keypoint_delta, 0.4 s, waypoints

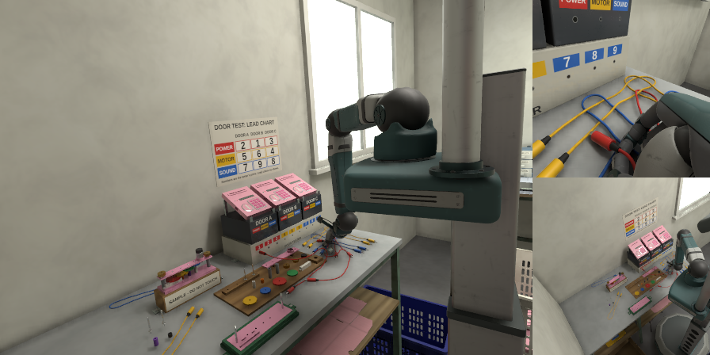R 198 531 1170, -50 83 27, 46 -2 89, 0, tips 18 41 105, 19 53 107, 6 45 63. Camera 527, -2 18 98, 99 10 0

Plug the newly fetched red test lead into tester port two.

R500481500500500498500500498t500506497i501493497m500500501
